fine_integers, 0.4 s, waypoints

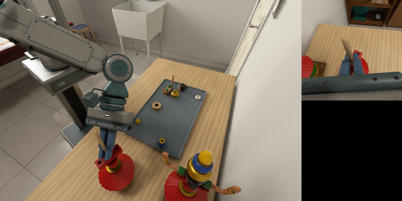R 667 -153 229, 31 -63 -71, -90 -44 0, 7. Base. Camera 870 -194 596, -46 52 -72, 76 64 -2
66675,-15344,22889,21893,-13665,9118,701,0,0,0

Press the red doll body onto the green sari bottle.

66685,-15413,22067,21844,-13753,9053,16,3,1,-6
